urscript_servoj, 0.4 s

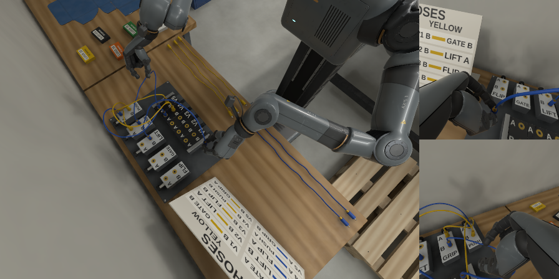R joints 45 71 -40 110 52 -75 107, 657 -285 194, 24 41 -88, 64 -75 -17, 11, tips 17 27 124, 25 65 125, 6 44 75, -13 40 67. L joints 42 48 -50 115 26 -70 120, 630 59 146, 27 -61 -75, -82 -56 16, 0, tips 17 -37 123, 25 -58 124, 6 -45 64, -14 -43 57. Torso joints 632. Base. Camera 729 240 754, -18 -29 -94, -78 62 -5
servoj([0.7791, 1.2429, -0.7027, 1.9164, 0.9008, -1.3152, 1.8622]) # right
rq_move(227) # right
set_thumb([0.017, 0.027, 0.124]) # right
set_index([0.025, 0.065, 0.125]) # right
set_middle([0.006, 0.044, 0.075]) # right
set_ring([-0.013, 0.040, 0.067]) # right
servoj([0.7343, 0.8386, -0.8758, 2.0097, 0.4539, -1.2218, 2.0977]) # left
rq_move(255) # left
set_thumb([0.017, -0.037, 0.123]) # left
set_index([0.025, -0.058, 0.124]) # left
set_middle([0.006, -0.045, 0.064]) # left
set_ring([-0.014, -0.043, 0.057]) # left
set_torso([0.632])
set_base([0.000, 0.000, 0.0000])

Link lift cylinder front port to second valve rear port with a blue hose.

servoj([0.7068, 1.4109, -0.7193, 2.0165, 0.8823, -1.3355, 1.6529]) # right
set_index([0.025, 0.065, 0.124]) # right
set_ring([-0.013, 0.040, 0.066]) # right
servoj([0.7550, 0.7976, -0.8925, 1.9739, 0.4515, -1.2180, 2.0914]) # left
set_thumb([0.022, -0.055, 0.116]) # left
set_index([0.024, -0.038, 0.115]) # left
set_base([0.000, 0.000, -0.0001])
